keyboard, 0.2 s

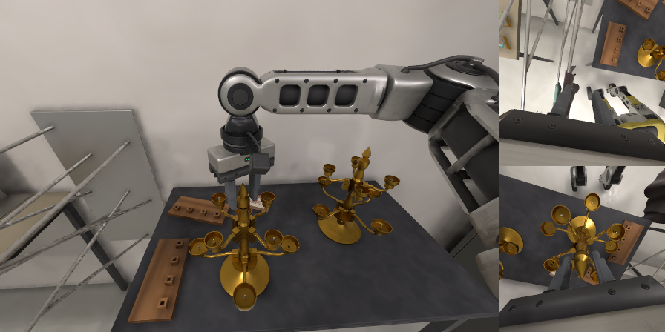R -13 269 294, 0 100 -1, -85 -1 -52, 39. L -384 188 80, -1 98 21, 100 0 2, 38. Base. Head -21 33. Camera 558, 0 54 84, 100 0 0

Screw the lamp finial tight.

R> q22
